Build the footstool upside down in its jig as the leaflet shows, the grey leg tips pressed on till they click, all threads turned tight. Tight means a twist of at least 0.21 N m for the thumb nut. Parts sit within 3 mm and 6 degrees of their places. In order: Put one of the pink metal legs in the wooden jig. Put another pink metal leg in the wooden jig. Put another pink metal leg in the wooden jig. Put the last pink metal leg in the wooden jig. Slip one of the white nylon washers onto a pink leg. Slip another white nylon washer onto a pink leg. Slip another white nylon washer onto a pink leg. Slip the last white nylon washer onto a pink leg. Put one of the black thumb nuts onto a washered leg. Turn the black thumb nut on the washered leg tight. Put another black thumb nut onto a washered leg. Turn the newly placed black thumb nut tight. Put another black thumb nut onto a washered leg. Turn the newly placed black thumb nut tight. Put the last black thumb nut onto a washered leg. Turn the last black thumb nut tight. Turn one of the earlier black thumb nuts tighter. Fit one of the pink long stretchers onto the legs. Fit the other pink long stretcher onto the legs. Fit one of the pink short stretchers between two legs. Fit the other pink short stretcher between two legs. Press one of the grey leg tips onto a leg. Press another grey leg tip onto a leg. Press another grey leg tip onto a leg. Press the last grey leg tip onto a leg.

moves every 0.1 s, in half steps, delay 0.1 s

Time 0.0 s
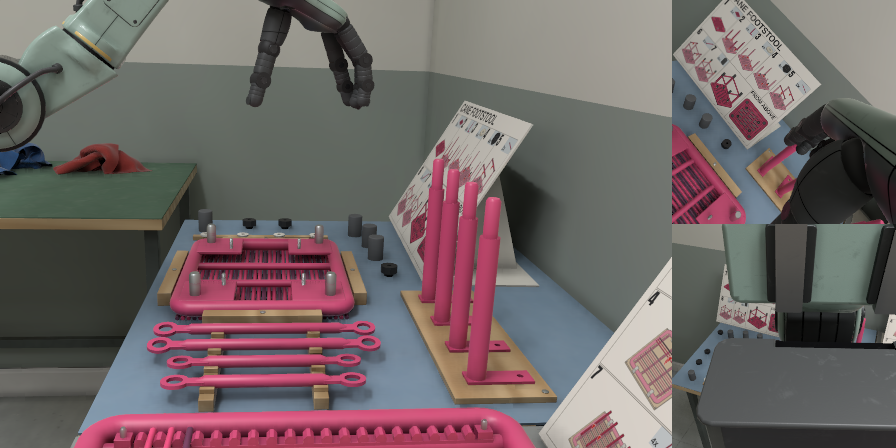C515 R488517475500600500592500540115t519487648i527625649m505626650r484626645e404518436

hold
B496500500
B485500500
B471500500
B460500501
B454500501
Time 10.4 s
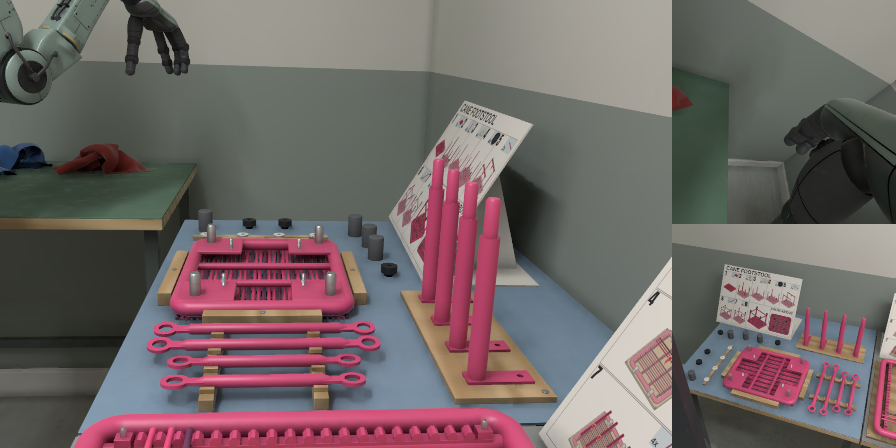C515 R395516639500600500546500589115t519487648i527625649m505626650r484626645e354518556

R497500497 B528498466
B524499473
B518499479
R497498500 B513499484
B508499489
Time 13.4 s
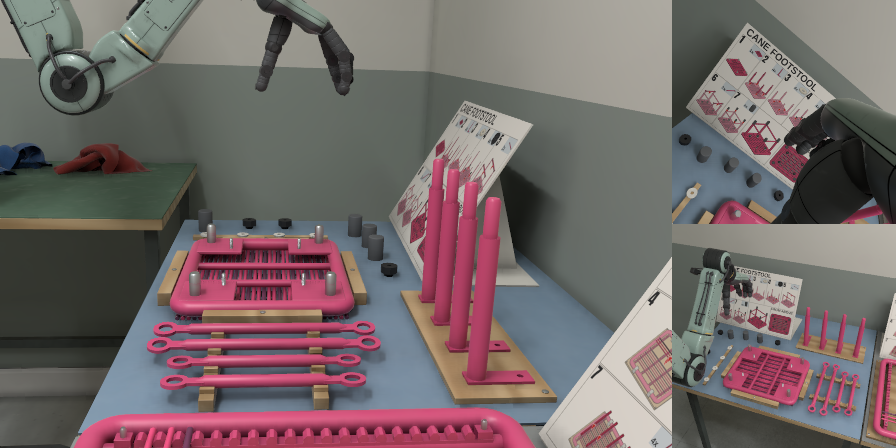C515 R484517537500600500600500510115t519487648i527625649m505626650r484626645e392518525

B499498450
B499498455
B499498459
B499498464
R499498503 B499498470
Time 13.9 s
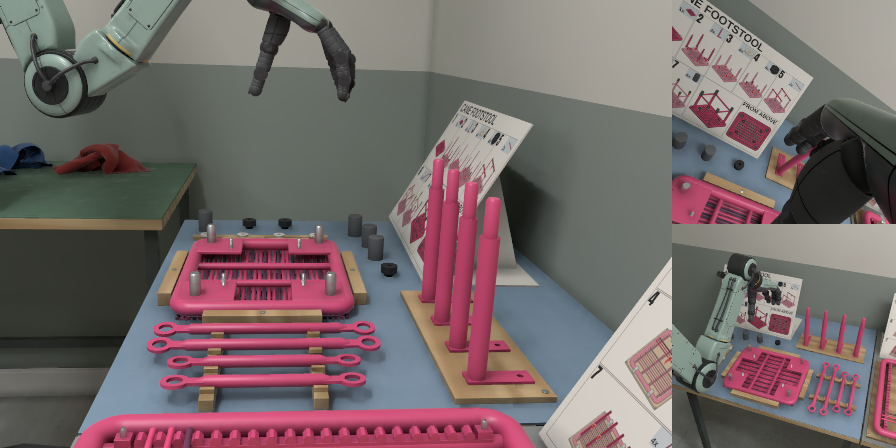C515 R484517509500600500600500491115t519487648i527625649m505626650r484626645e392518515

B499498476
R501500502 B500498482
R501500502 B500498488
R501500502
hold
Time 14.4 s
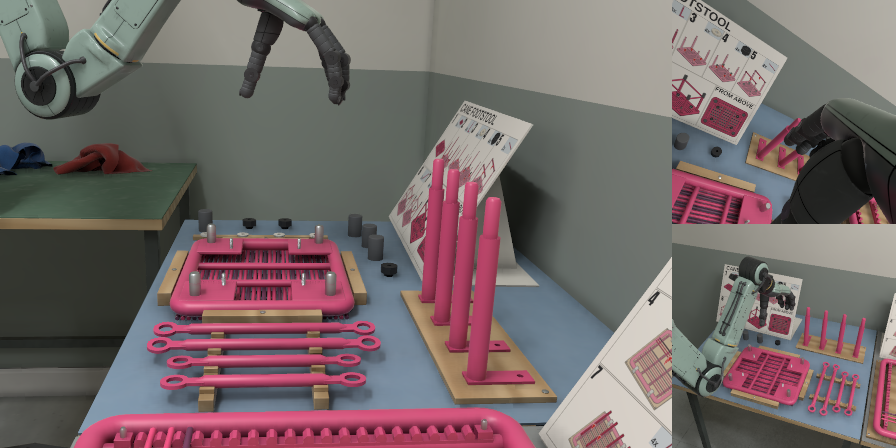C515 R482516497500600500598500483115t519487648i527625649m505626650r484626645e391518510

hold
hold
hold
B500500500 E501500
E515500
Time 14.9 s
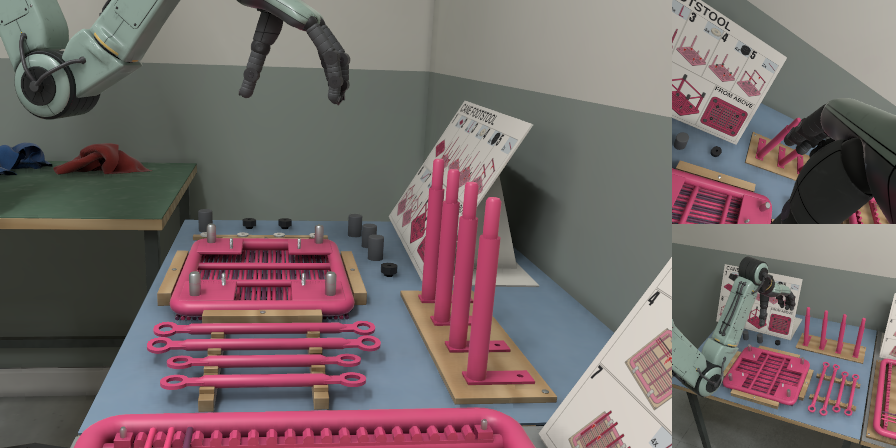C515 R482516497500600500598500483115t519487648i527625649m505626650r484626645e391518510

E541500
E568500
E580500
E569500
hold
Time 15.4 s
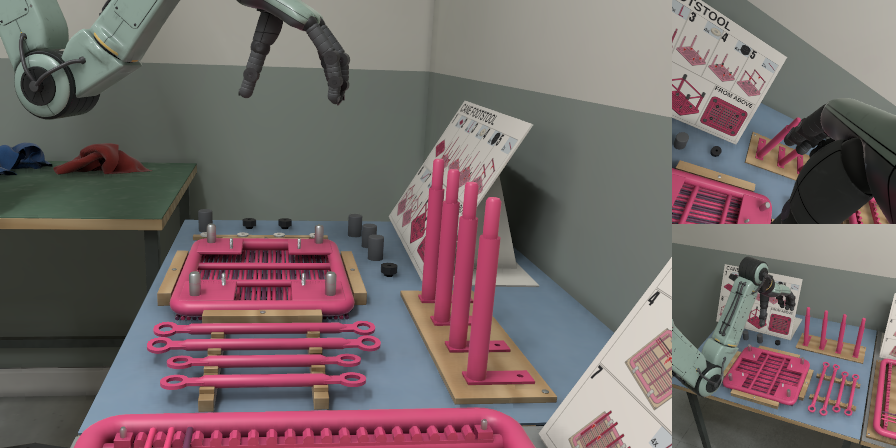C515 R482516497500600500598500482115t519487648i527625649m505626650r484626645e391518510

hold
hold
hold
hold
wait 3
Ri501500500r500494501
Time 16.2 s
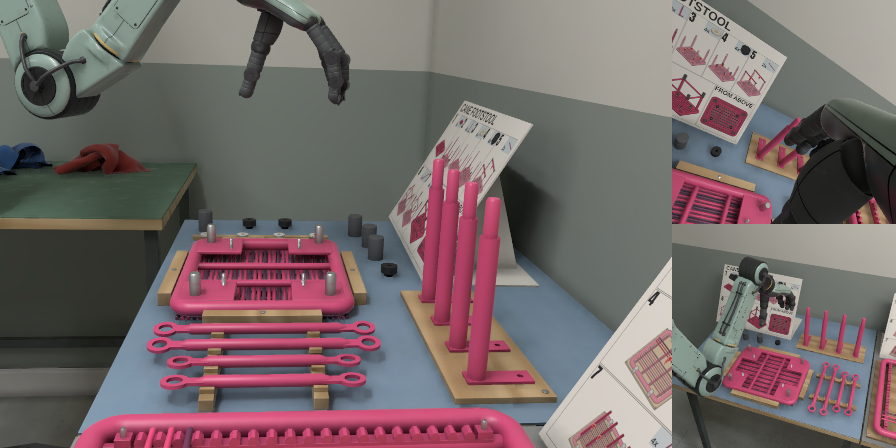C515 R482516497500600500598500483115t519487648i527625649m505626650r484626645e391518510

Ri502500500m501500500r500468498
Ri503500500m502500500r501430472
Rm503500500r502431442
Rr505459441
Rr503489464
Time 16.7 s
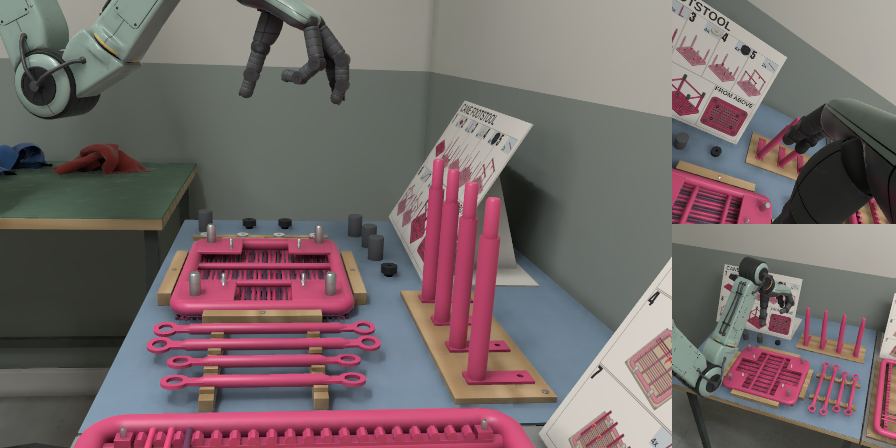C515 R482516497500600500598500482115t519487648i530625649m508626650r486551605e391518510

hold
Rr500500494
R506500497t500503501i500495501m500497500
R519502488500496500500t500506501i500491501m500494500
R535504475500492500500t500509501i500489500m500491500r500500499
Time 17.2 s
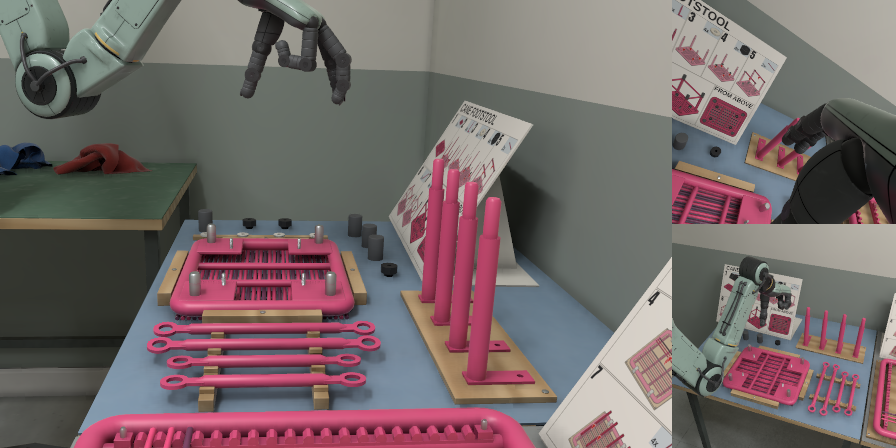C515 R483516496500600500599500483115t520488648i530622650m508624650r486549580e391518510

R554502461500492500500t500510501i500489500m500489500
R567498451500492500500t500510500i500490500m500489500
R574496446500490498500t500511500i500490500m500489500
R576500446500490498500t500510500i500489500m500489500
R576510444500490498500t500510500i501489500m500489500
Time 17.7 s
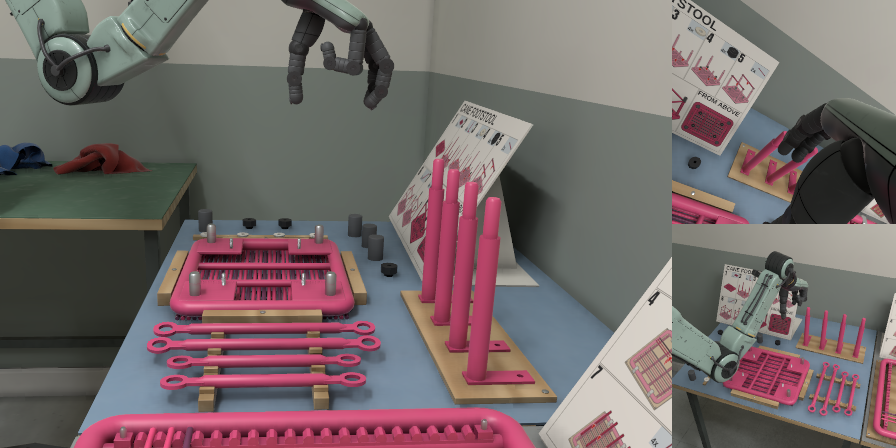C515 R500517485499600500600501492083t520504649i530605650m508608650r487549580e403512503

R578518446500490498500t500510500i501489500m500489500
R576526446500492498500t500510500i500489500m500489500
R574530448500492496500t500509500i500489500m500489500
R572532451500490496500t500509500i500495500m500488500
R569530453500490496500t500509500i500495500m500495500
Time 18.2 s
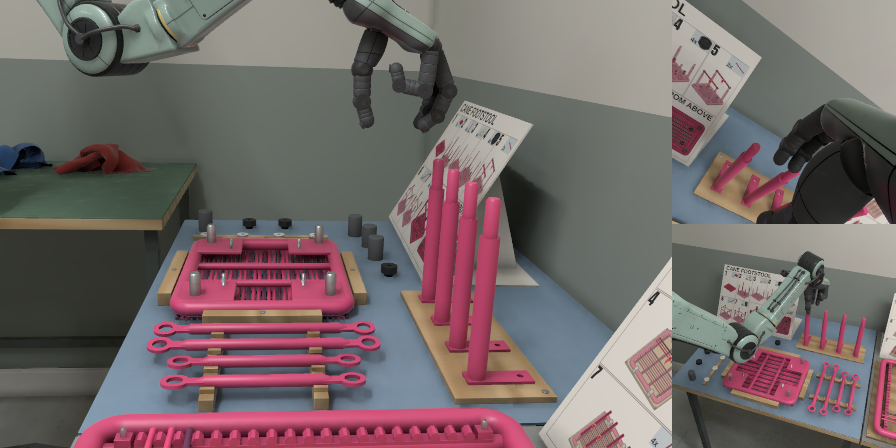C515 R521523470499600501600501501051t520518649i531587650m508591650r487549580e417501494

R563528456498492496500t500509500i500497500m500495500
R556524461498494496500t500505499i499494499m500497499r500500499
R544518468500494498500t500500499i500499500m500499500r500499500
R531514476500496498500t500501500m500499500r500500501
R514508486t500509498i500497499m500496499r500500499
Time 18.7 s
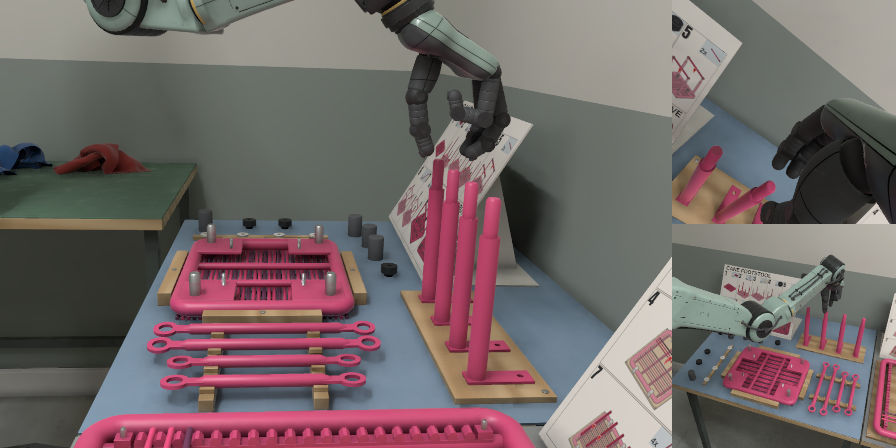C515 R536530460498600501600501509037t520527648i530583650m508584650r487548579e428487486

R503502496t500499500i500501500m500499500r500501500
Rt500501500i500499500
Rt500497501i500502501r500500501
R500502500
R500518504500498498500i500501500
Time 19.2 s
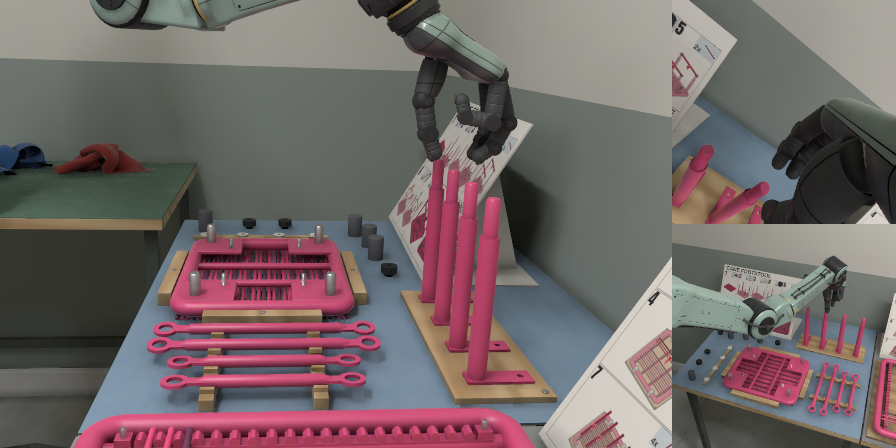C515 R537530459500600500600500509035t520529648i531583650m508583650r487549580e430485485

R499534508
R499550508
R499558508
R499566506
R500566502
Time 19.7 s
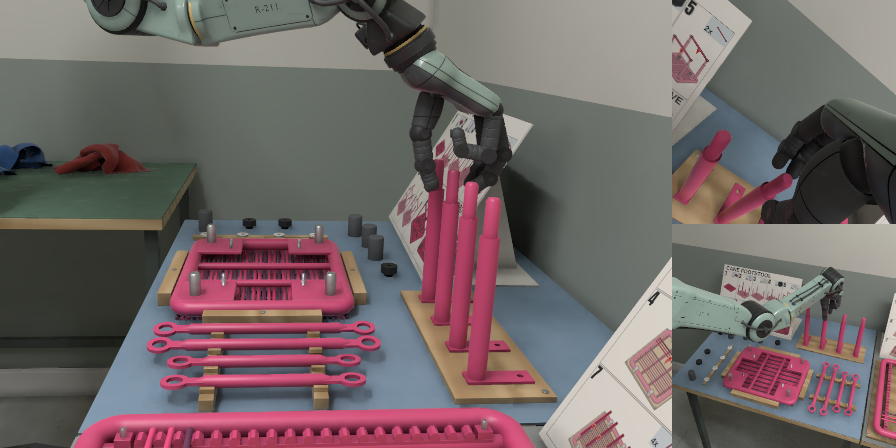C515 R537542461500600500600500510035t520529648i531584650m508583650r487549580e429487486

R500554500
R500540500
R500522500
hold
hold
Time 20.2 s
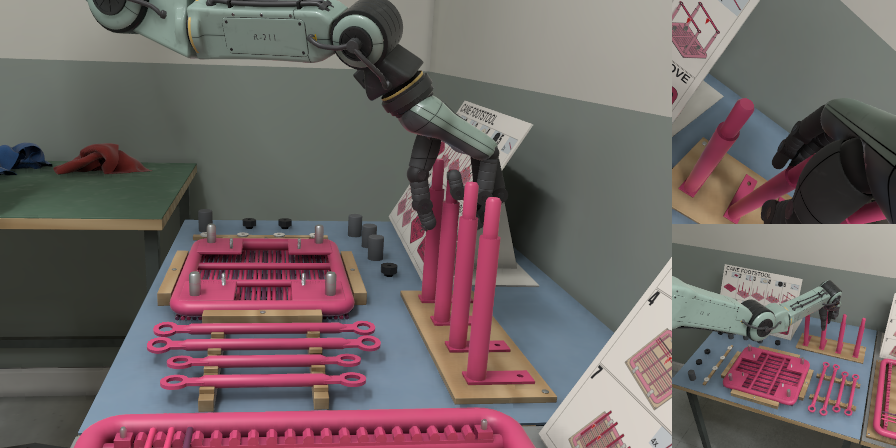C515 R537554461500600500600500510035t520529648i531584650m508583650r487549580e429486486

Rt500501500i500499500m500499500
Rt500505500i500495500m500496500
Rm500495500
Rt500504500i500495500m500495500
Rt500504500i500495500m500495500
Ri500495500m500495500
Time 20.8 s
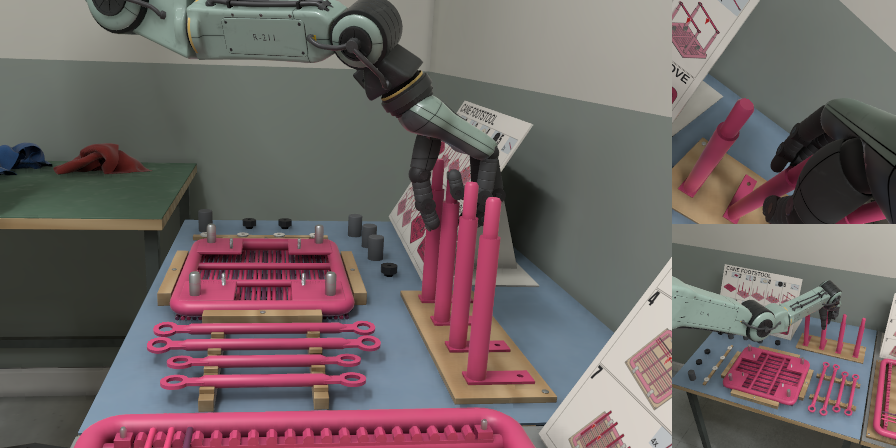C515 R537554461500600500600500510025t520534648i531578650m508578650r487549580e429486486

Rt500503500i500495500m500495500
Rt500504500i500495500m500495500
Ri500495500m500495500
Rt500499500i500499500m500495500
Rt500503499i500498499m500499499
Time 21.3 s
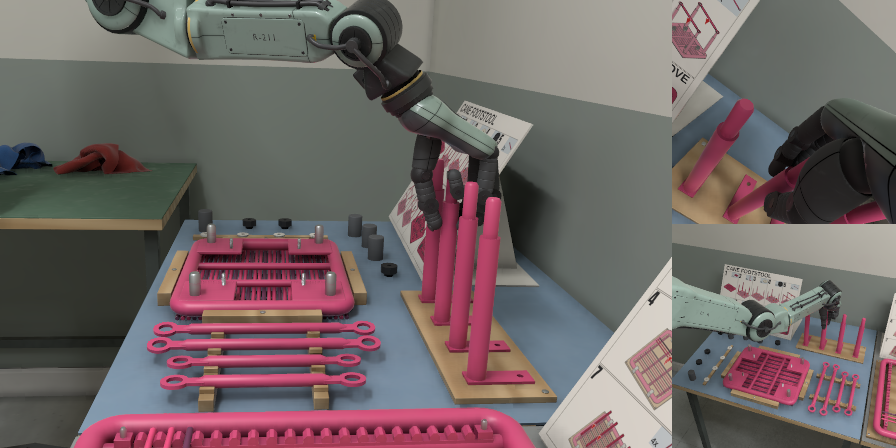C515 R537553461501600500600499510015t520537649i531572650m508571650r487549580e429486486

Rt501511497i499496498m500497498r500500497
Rt501515496i499494498m500497498r500500496
Rt501513497m500496498
Rt501512497i499493498m500495498r500500497
Rm499494498r500500497
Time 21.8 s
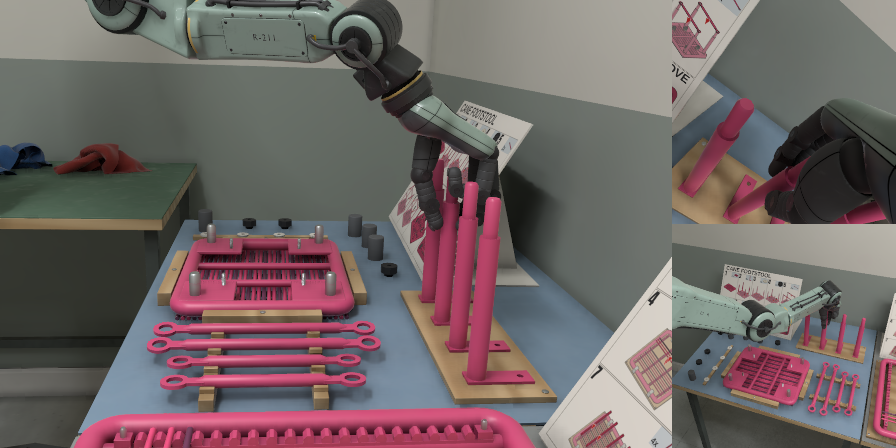C515 R537554461500600500600500510013t520539648i531572650m508571650r487549576e429486486

R500500500t501512497r500500497
R500498500t501513496m499494497r500500497
R500482500r500501497
R500464500t501514496i498492498r500501497
R498460500t501515496r500501497
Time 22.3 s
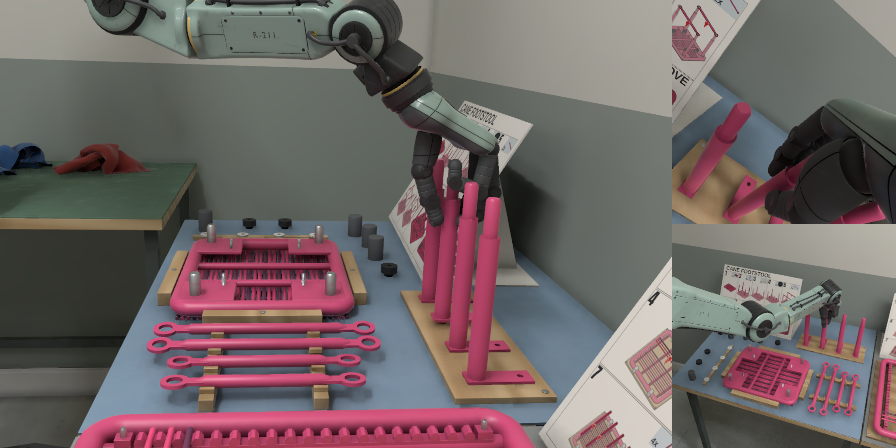C515 R537551460501600500600499510012t520539648i531571650m507570649r487549571e429487486

R494466501498504502500t501515495i498491497m500494497r500501497
R481476506498510502500t501516495m500493497
R464484517499514504500i498490496r500501498
R449492528499516504500r500501499
R442492539498514502500
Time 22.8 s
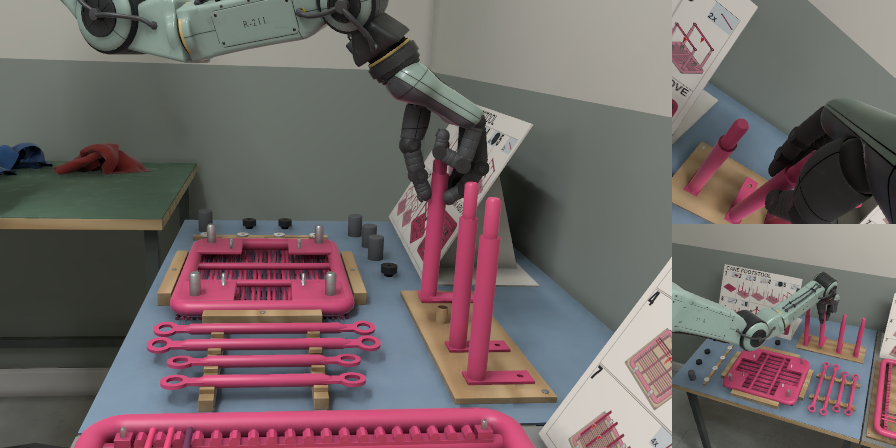C515 R532544463499600499600501502012t520540648i531571650m508570649r486551568e424493489

R437496544498514502500
R434496551500516502500
R426498556500516502500
R419496560500516502500
R415494565500516502500
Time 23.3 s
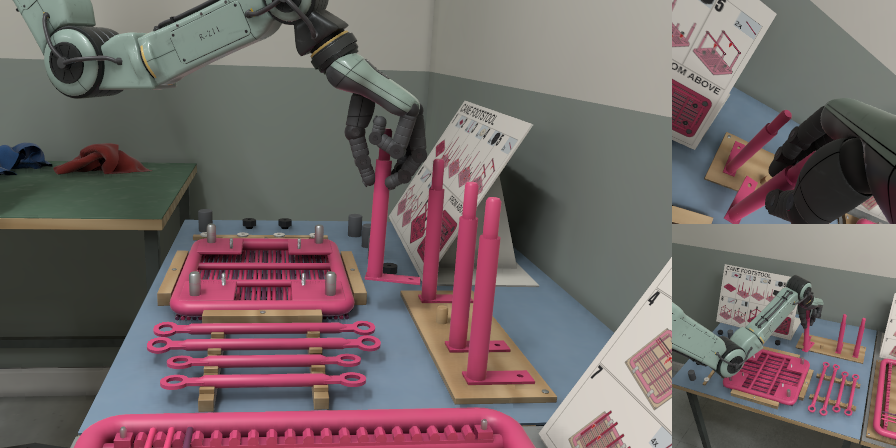C515 R513543476499600498599501487012t520540648i531571650m508570649r486551567e407509500

R413490565500518502500
R413488563502518502500
R413486561502518500500
R413486561500518500500
R411486561500518502500
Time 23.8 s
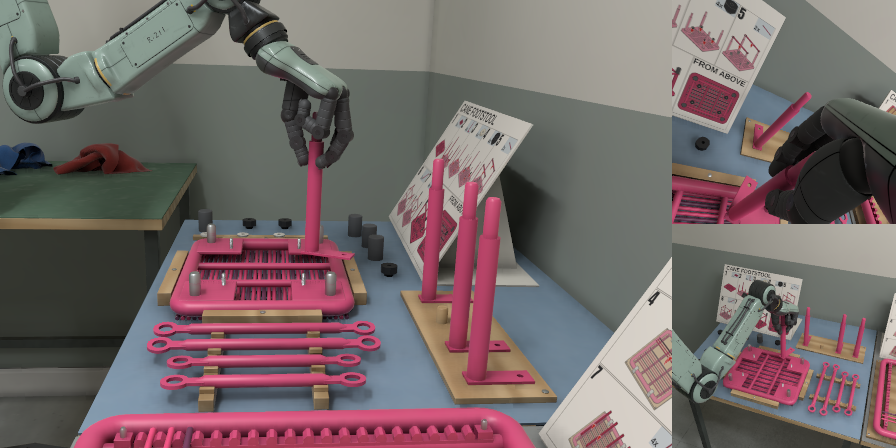C515 R489539493500600499595499470012t520540648i531571650m508570649r486551567e386520512

R411486559502518502500
R410488557502520502500
R408492558502520502500
R408496558500520502500
R408500558500520502500
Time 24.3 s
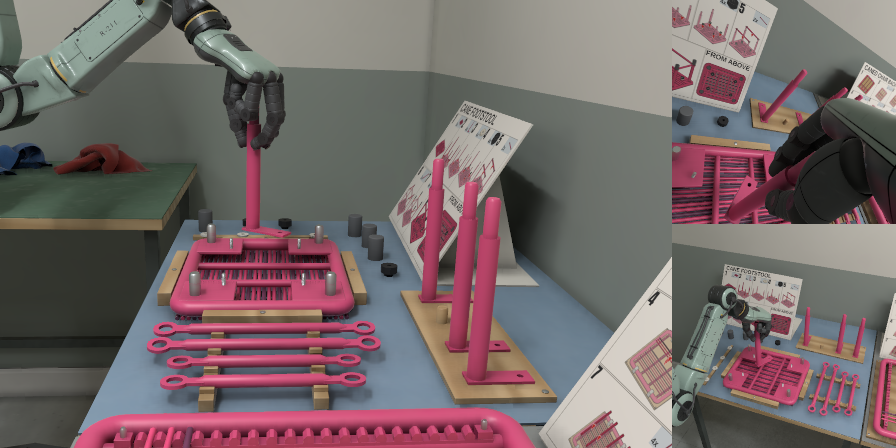C515 R464536508501600499588499452012t520540648i531571650m508570649r486551567e364525518

R415502559500520502500
R423506558500520502500
R440510550502516504500
R463510539502510504500
R483508524
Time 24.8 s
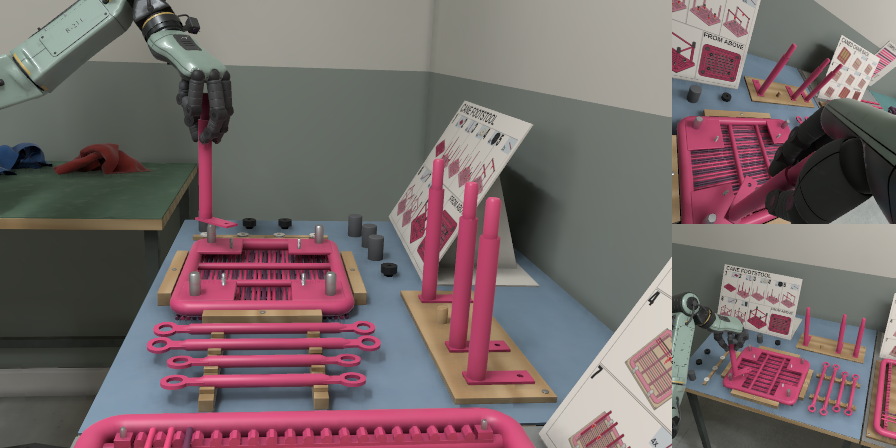C515 R444537523501600499578499438012t520540648i531571650m508570649r486551567e347525516

hold
hold
hold
R503502510
R508504517502502498500
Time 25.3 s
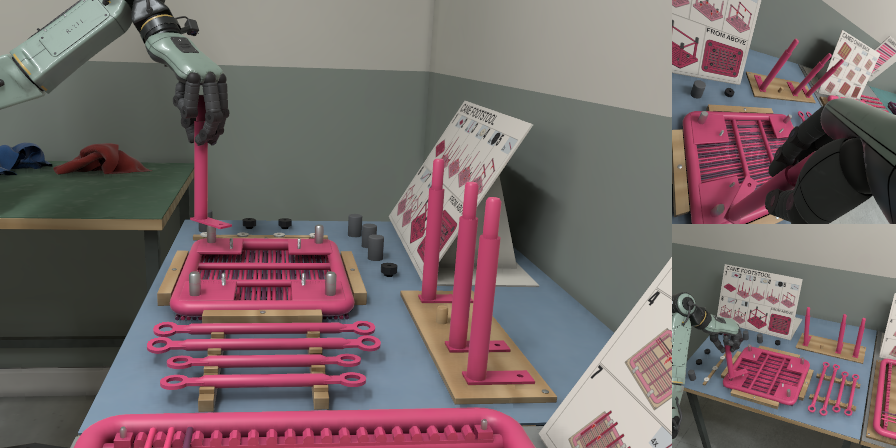C515 R442538525500600499578500437012t520540648i531571650m508570649r486551567e347525515

R512506519
R512504517502500498500
R507502509
R500500502500500498500
hold
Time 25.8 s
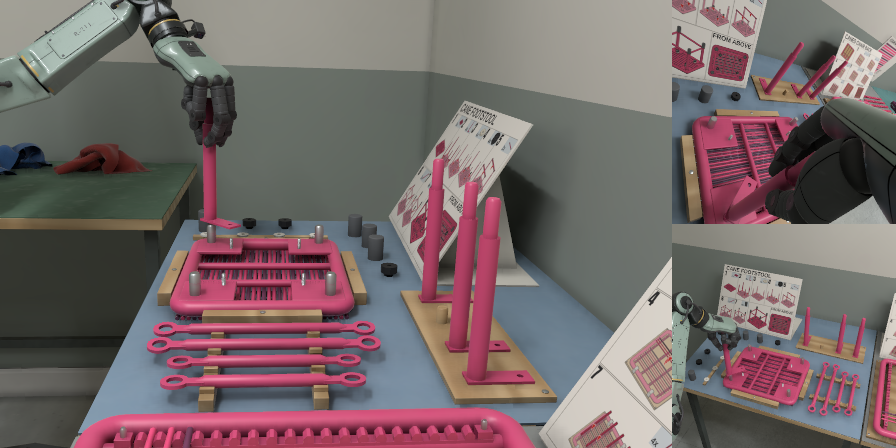C515 R445539529502600501577499437012t520540648i531571650m508570649r486551567e349525515

hold
R502506500
R502510500
R502512498
R500514498
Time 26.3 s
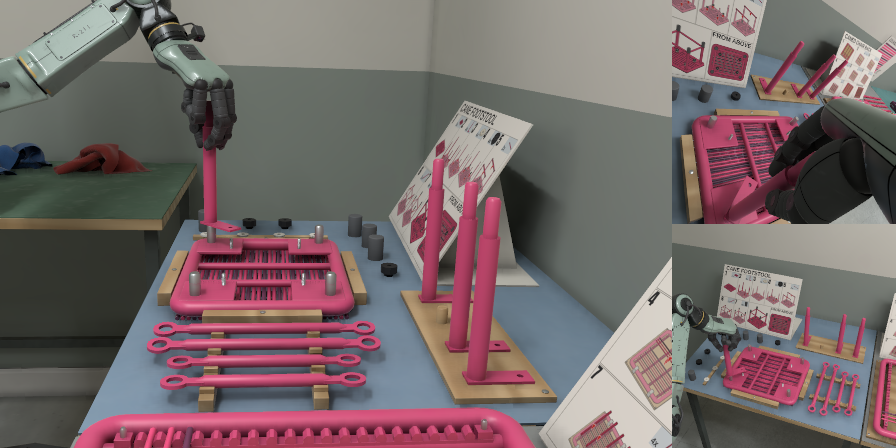C515 R445540529502600500577498436012t520540648i531571650m508570649r486551567e348525515

R500516500
R500518500
R500518500
R500518500
R500520500
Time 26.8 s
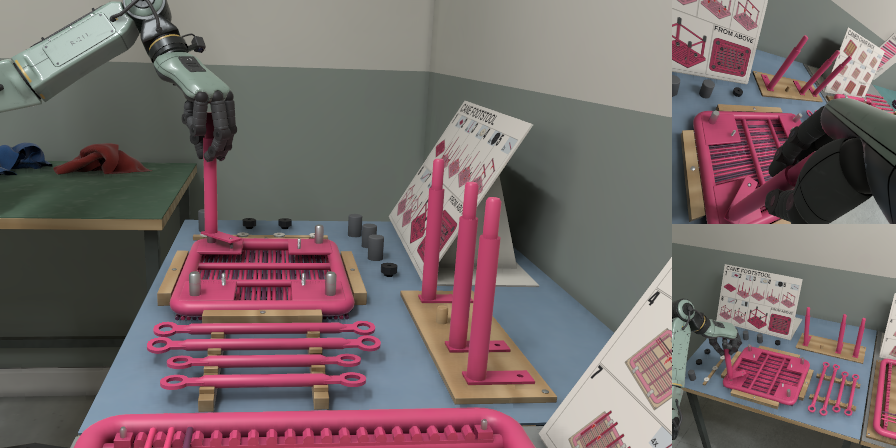C515 R445545529502600500577498436012t520540648i531571650m508570649r486551567e346525514

R498520500
R498512500
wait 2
R500502500t500508498i499495499m500497499
Rt500499500i500499500m500499500
Ri500501500m500501500
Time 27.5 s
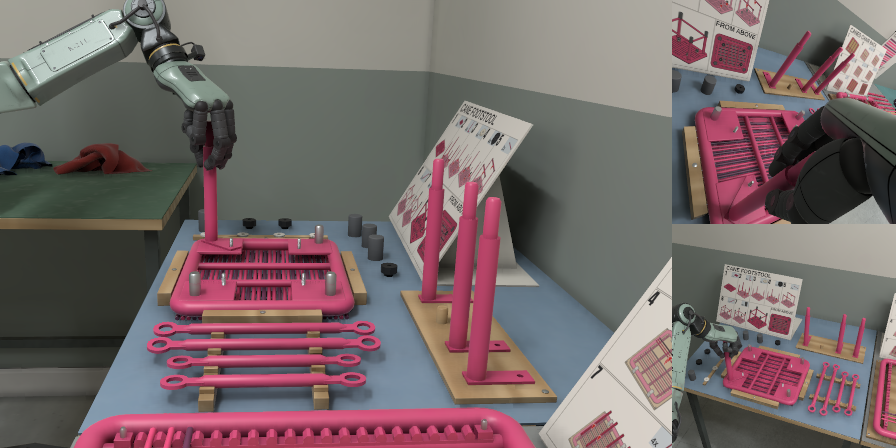C515 R445549529503600500577498436014t520538648i531572650m508571649r486551567e344525513

hold
Rt500500499i500501500m500502500
Rt500499500i500501500
Rt500495500i500505500m500506500r500500501
Rt500490500i500511499m500512500r500498506
Rt500493500i500509499m500510500r500499506
Ri500505500r500499506
Rm501501500r500499506
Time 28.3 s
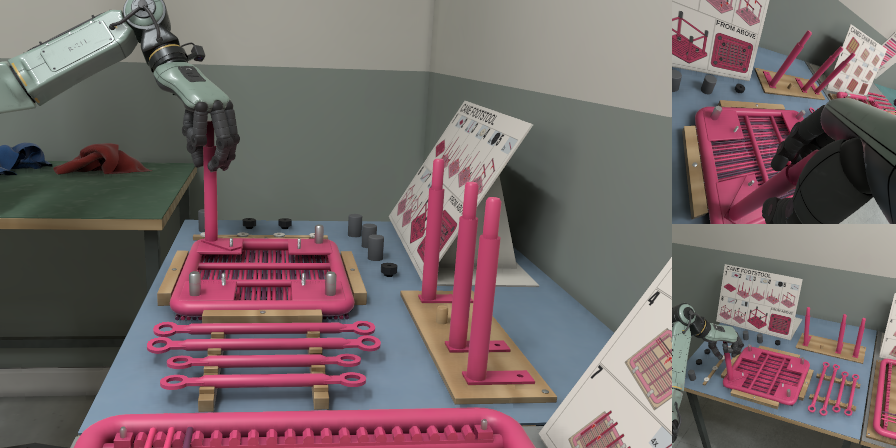C515 R445549529502600500577498437033t519530648i531582649m508582649r487550572e344525513

Rr500499506
hold
hold
R500480500
R500460500r500499501
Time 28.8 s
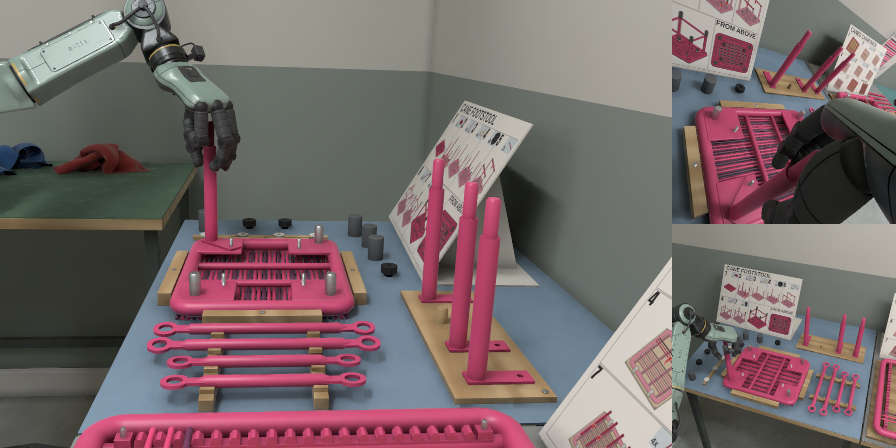C515 R445549529502600500577498437035t519529648i531583650m508583649r487549579e344525513

R502444500
R502436500t500499500i500501500m500501500
R500432498502504498500
R501434492505508495500
R512442484503506496500
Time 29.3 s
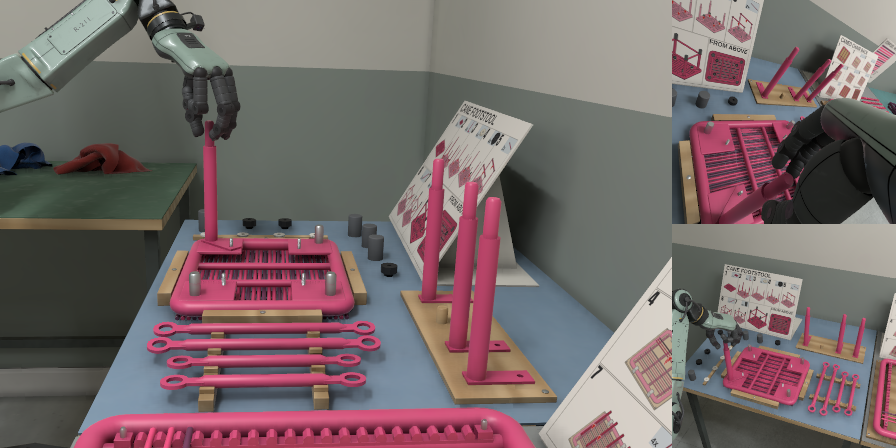C515 R445534528504600501576498436036t519529648i531584650m509584649r487548580e351525516

R525454475500504496500
R547472460494500501500
R566488445490498503500
R575498436490496503500
R576502432492496503500
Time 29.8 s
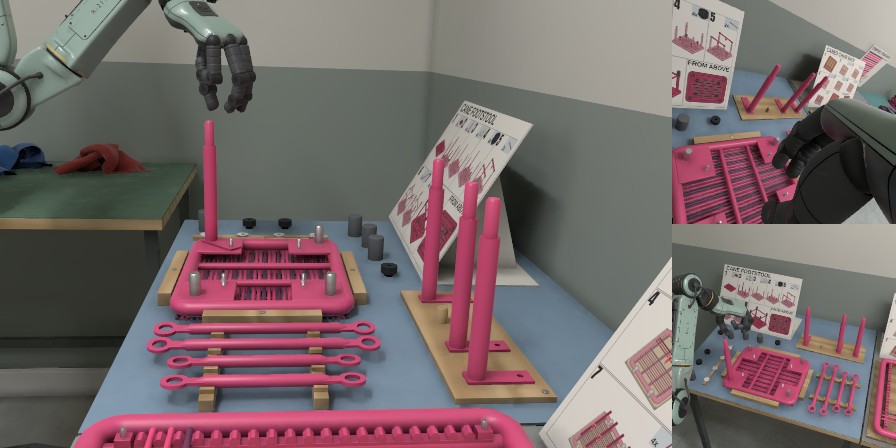C515 R455523519505600499575496434036t519528648i531584650m509584649r487548580e364525520

R574502430494496503500
R574502430494496503500
R574502428496496502500
R574502428498496500500
R574502428498498500500
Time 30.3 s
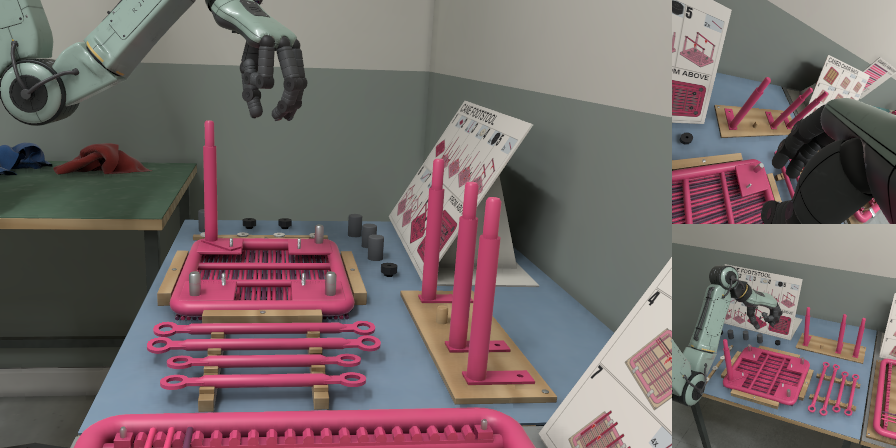C515 R475524500501600495578497437036t519528648i531584650m509584649r487548580e382522518

R572502429498498500500
R572502429500496500500
R574502428
R573502426500498500500
R572502427
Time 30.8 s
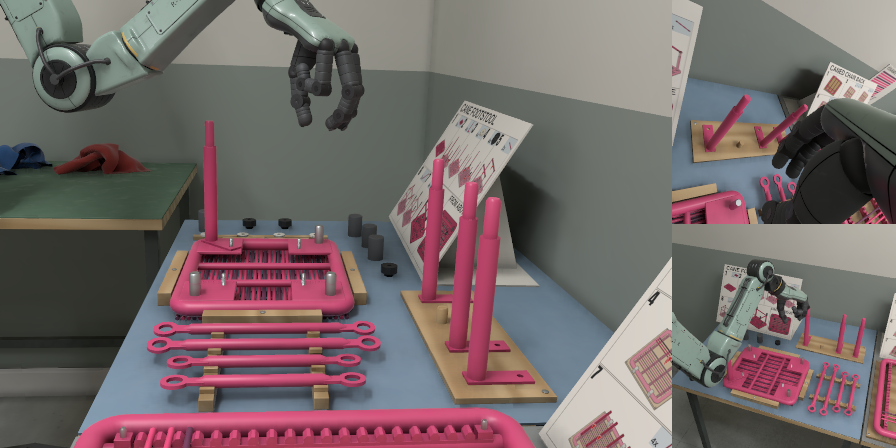C515 R496524481499600495580498440036t519528648i531584650m509584649r487548580e399515510

R572502429500498498500
R574502428502498498500
R574502428502498498500
R572502429501498496500
R570506429501498496500
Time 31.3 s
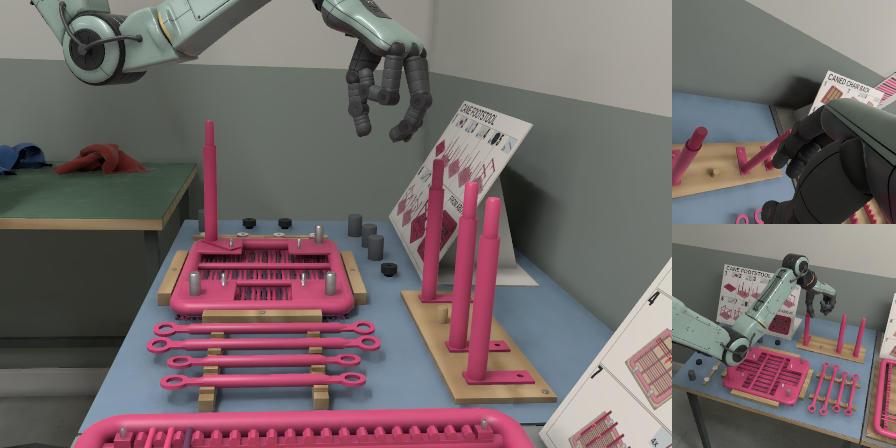C515 R516524461497600497581501441036t519528648i531584650m509584649r487548580e416503499

R568508433501498496500
R565512440501498496500
R558516444501498496500
R543520456501498496500
R529524472
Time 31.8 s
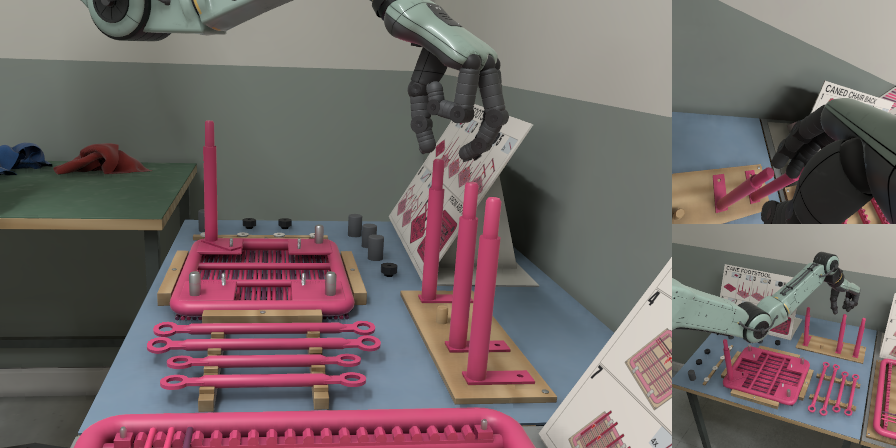C515 R534527443498600500582501443036t519528648i531584650m509584649r487548580e429487488

R515520488500500496500
hold
hold
hold
hold
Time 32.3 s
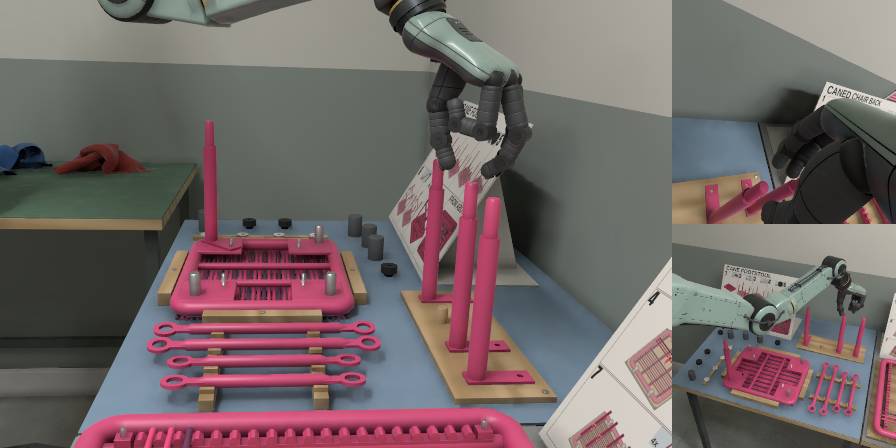C515 R538530439500600500582500443036t519528648i531584650m509584649r487548580e432483486

hold
R502518504
R505538507
R505552507500498500500
R505558505
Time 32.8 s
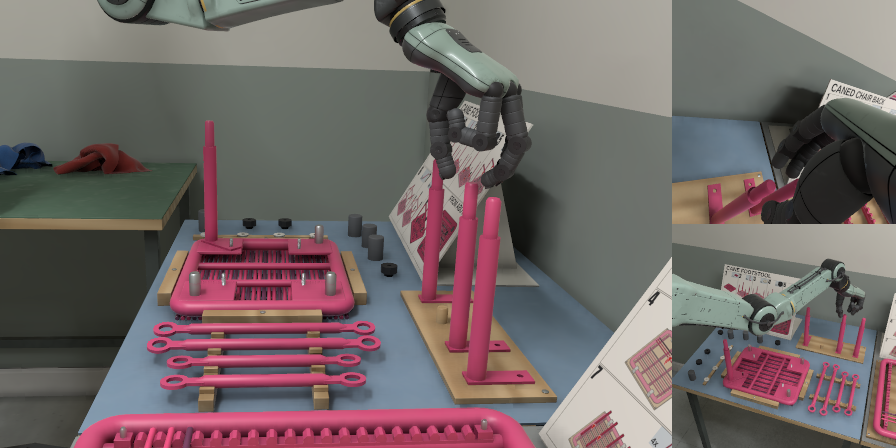C515 R538535440500600500582500443036t519528648i531584650m509584649r487548580e432483486

R502564504
R500566502
R500554500
R500538500
R500518500
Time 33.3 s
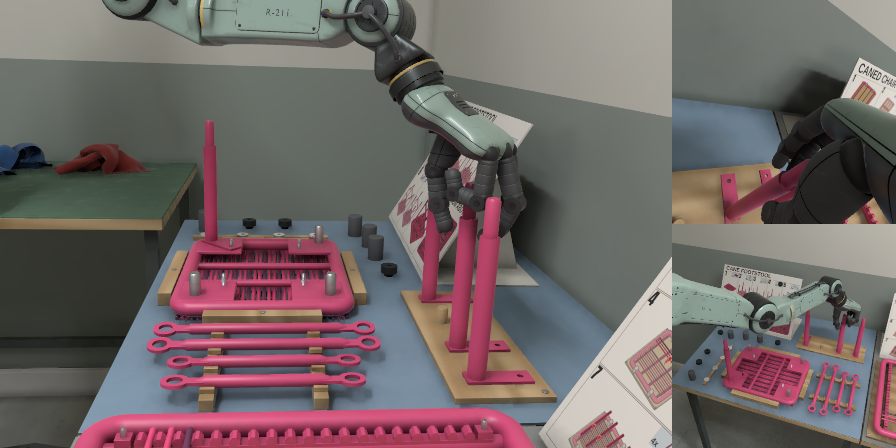C515 R539551441500600500583500444036t519528648i531584650m509584649r487548580e433481486

R498506500
hold
Rt500501500i500498500m500499500
Rt500504500i500495500m500496500
hold
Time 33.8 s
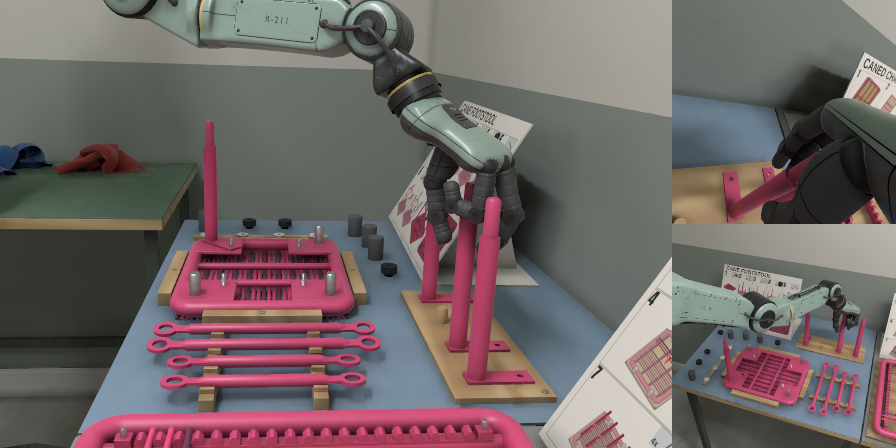C515 R539554441500600500583500444036t519528648i531584650m509584649r487548580e433481486

Rt500504500i500495500m500496500
Rt500503500i500495500m500496500
Rt500503500i500495500m500496500
Rt500503500i500495500m500496500
Rt500503500i500495500m500496500
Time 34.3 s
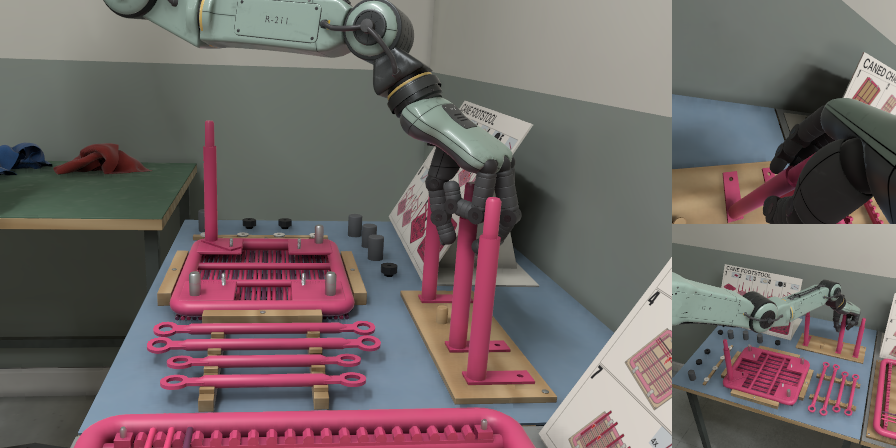C515 R539554441500600500583500444024t519534648i531576650m508578649r487548580e433481486

Rt500503500i500495500m500496500
Rt500503501i500494500m500496501
R500500500t500504500i500497500m500496500
Rt500499500i500500499m500495500
Rt500505499i499497499m500498499r500500499
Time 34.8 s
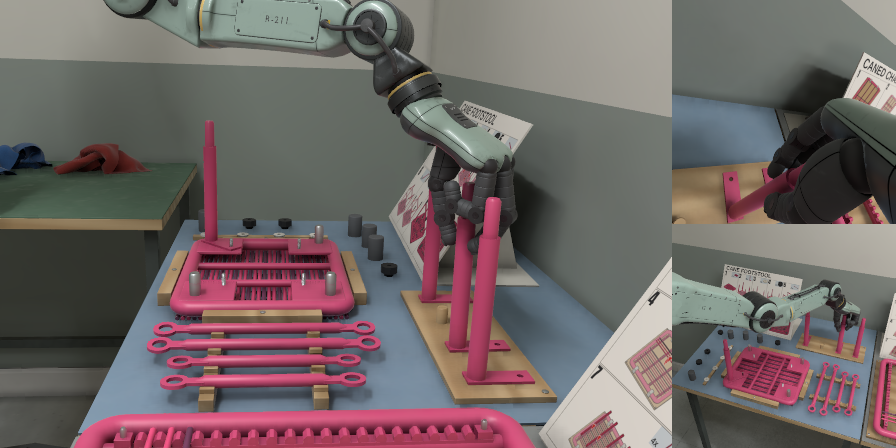C515 R539554441500600500583500444015t519537649i531570651m509572650r487548580e433481486

Rt501512497i499493498m499496498r500500497
Rt501515496i499492498m499496497r500500496
Rm499495497
Ri498493498m500494498r500500496
Rm500493498
Rr500500497
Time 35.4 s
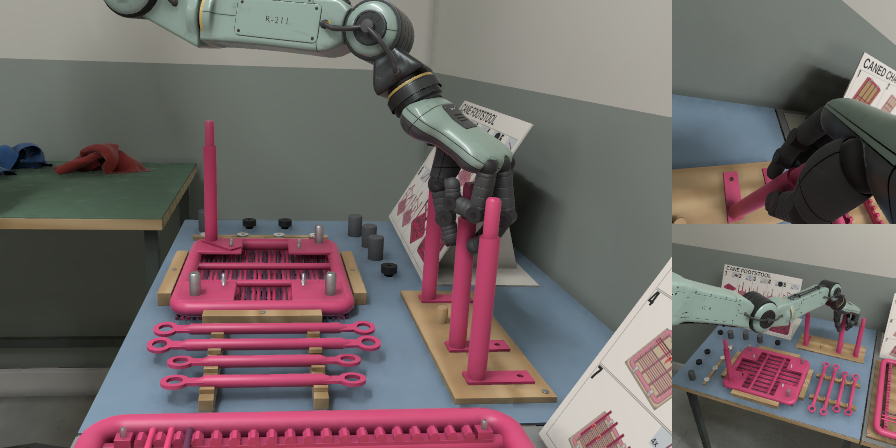C515 R539554441500600500583500444012t519539648i531568650m508572650r487548576e433481486

Rr500501497
hold
R500498500t502513496r500501497
R500482500
R500464500r500501497
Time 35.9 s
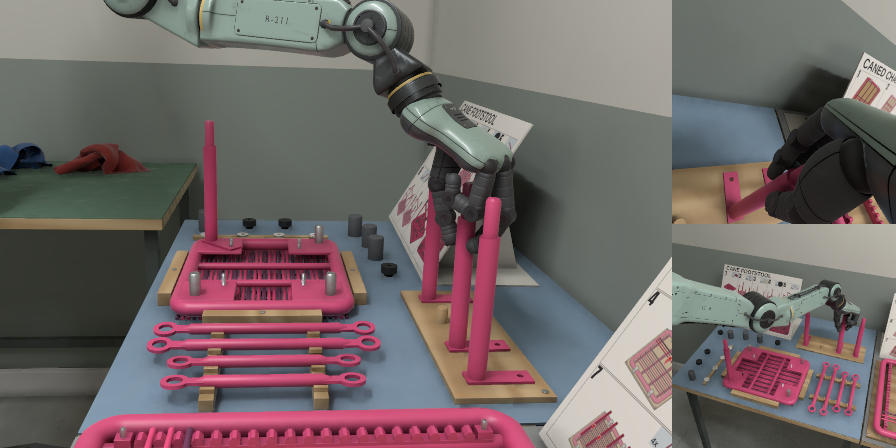C515 R539554441500600500583500444012t519538649i531568650m508571650r487549571e433481486

R498458500500498500500t502514496i499492497
R492460501500496502500t502515496m500493497r500501498
R476466505500492502500t502517496i498491497m500492497r500502499
R459472509500486500500t502518495i497491497m499491496
R445478513500482500500m499491496
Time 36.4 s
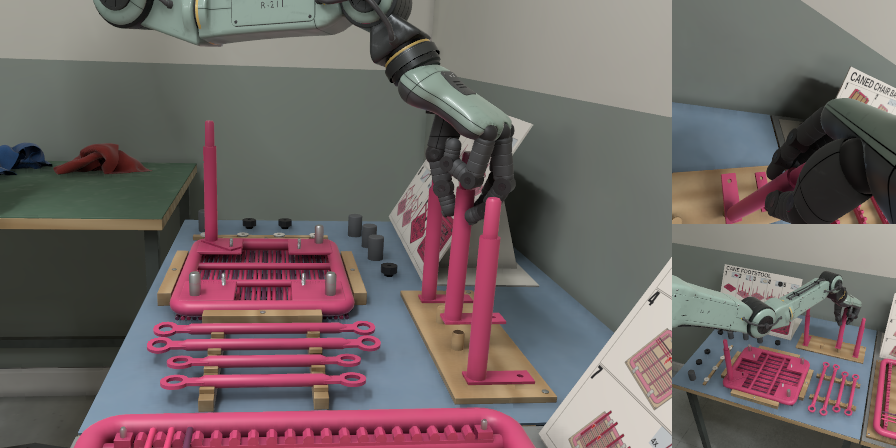C515 R537544441500600500585500447012t519538649i532567650m508571650r487551568e429486487

R435480516500482500500i498490496
R430482519502482502500
R420484522502482502500
R410484523502480502500
R402486524502476502500
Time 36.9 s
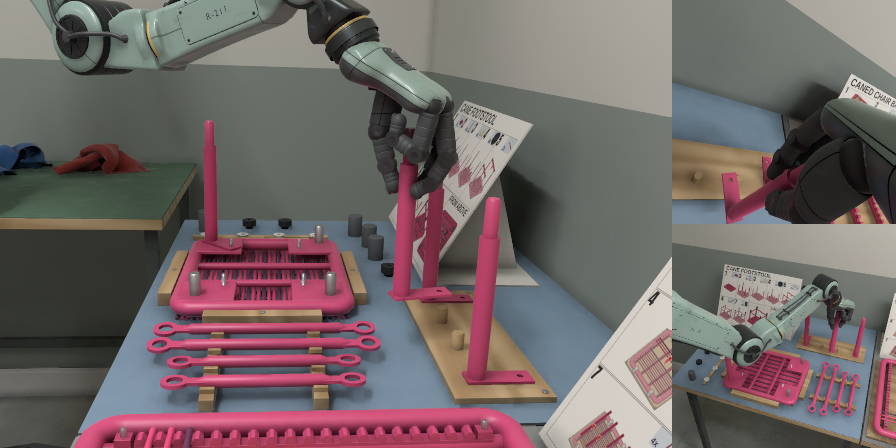C515 R519538446501600499592499461011t519539649i531567650m508571650r487552568e413502490

R402486524500476502500
R402490524500476502500
R402494526502476504500
R403498528502474504500
R403502530502474502500
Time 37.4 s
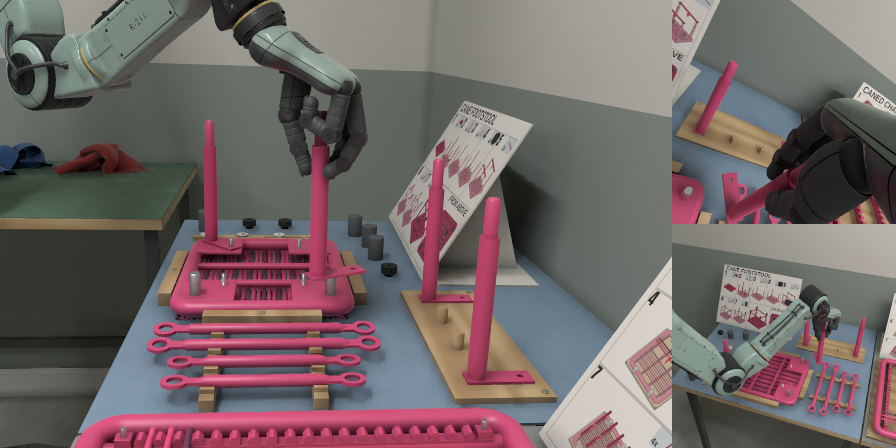C515 R492535452501600499598499483011t519539649i531567650m508571650r487552568e394514494

R403506534502474502500
R406508536502474504500
R411510531502474504500
R417512526500476502500
R434510516500480502500
